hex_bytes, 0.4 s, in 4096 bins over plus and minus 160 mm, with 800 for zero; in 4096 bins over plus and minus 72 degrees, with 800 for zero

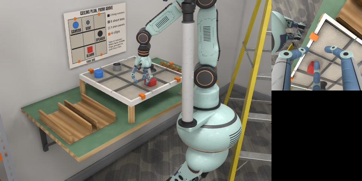R 37 675 1400, -3 100 2, -70 -3 72, 50, tips 0 -33 146, 29 17 147, -29 16 147. Base. Camera 891, 0 47 88, 100 0 0

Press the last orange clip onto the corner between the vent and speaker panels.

7F28097F8800800800A4B8008008008008008008008008008147EC800
